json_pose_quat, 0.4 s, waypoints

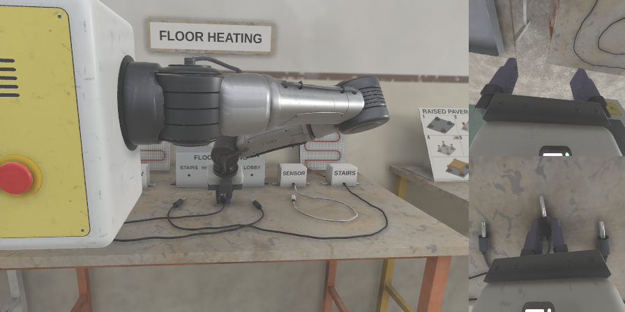R 425 -303 21, 42 2 -91, 5 -100 0, 19. L 363 364 318, 0 0 -100, 0 -100 0, 94. Base. Camera -403 -261 342, 97 -8 -23, -8 -100 2
{"right": {"position": [0.425, -0.303, 0.021], "rotation": [0.007, -0.977, -0.022, -0.214], "gripper": 0.019}, "left": {"position": [0.363, 0.364, 0.318], "rotation": [0.000, -1.000, -0.001, 0.000], "gripper": 0.094}, "base": [0.000, 0.000, 0.000]}

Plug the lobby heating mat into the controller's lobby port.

{"right": {"position": [0.425, -0.304, 0.025], "rotation": [0.006, -0.976, -0.023, -0.215], "gripper": 0.000}}
